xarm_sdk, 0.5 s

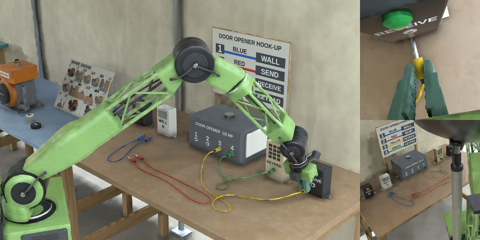R 1034 -110 841, 33 18 -93, 48 -88 0, 12. Base. Camera 127 -1773 1880, 24 90 -38, 96 -26 -2
arm.set_servo_cartesian([1034.3, -110.1, 841.4, -179.9, -22.3, 28.9])
arm.set_gripper_position(101)
base.move(0.0, 0.0, 0.0)

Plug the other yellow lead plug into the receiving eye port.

arm.set_servo_cartesian([1043.9, -104.8, 841.5, -179.9, -22.3, 28.9])
arm.set_gripper_position(0)
base.move(0.0, 0.1, 0.0)
